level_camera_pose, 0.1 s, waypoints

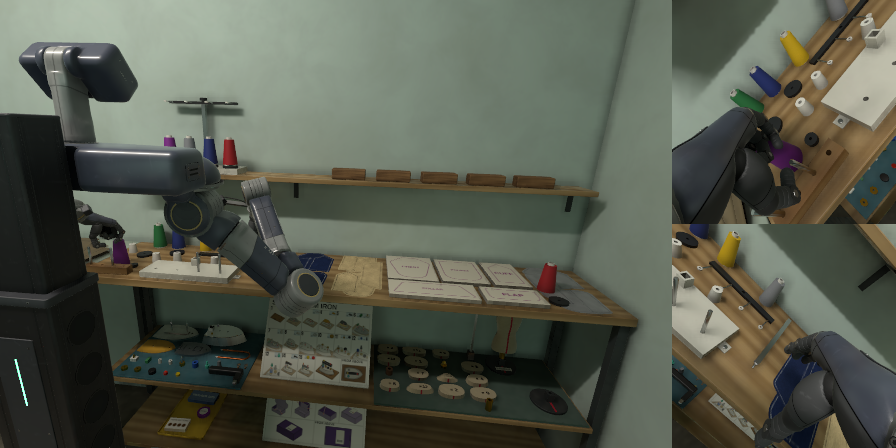R -237 364 1039, -1 100 9, -10 -9 99, 96, tips 15 -12 123, 21 106 124, 4 106 125, -13 107 122, -28 104 102. L -783 423 1145, 3 100 7, -45 8 -89, 14, tips 17 -26 106, 17 -68 108, 7 -43 74, -10 -40 66, -22 -39 59. Base. Camera 522, 1 27 96, 100 -3 0
R441591510499600509490491599096t500500500i500500500m500500500r500500500l500500500 L304606536503600507455508411014t500500500i500500500m500500500r500500500l500500500 B500500500

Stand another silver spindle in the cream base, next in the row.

R441591510499600509490490599096 L304606536503600507455508411015l500501499
